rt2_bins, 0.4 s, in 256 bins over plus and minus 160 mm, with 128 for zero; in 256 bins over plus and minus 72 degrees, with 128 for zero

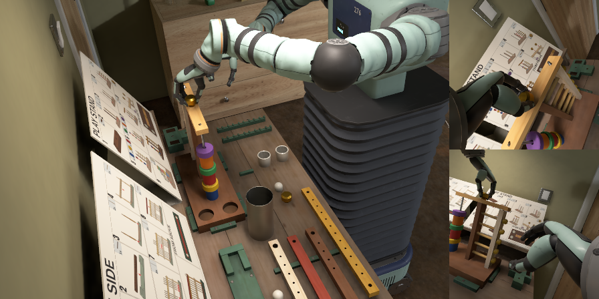R 418 -165 210, 46 54 -71, 86 -8 50, 46, tips 12 10 105, 18 69 105, 4 68 105. L 549 40 297, 1 0 -100, -91 41 -1, 8, tips 15 -30 103, 19 -51 105, 3 -50 104. Base. Camera 691 941 882, -18 -75 -64, -95 30 -9

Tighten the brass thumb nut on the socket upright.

0 128 128 128 128 128 128 109 128 128 128 128 128 128 128 128 128 128 128 128 128 128 132 216 128 151 138 130 109 136 127 119 131 128 128 128
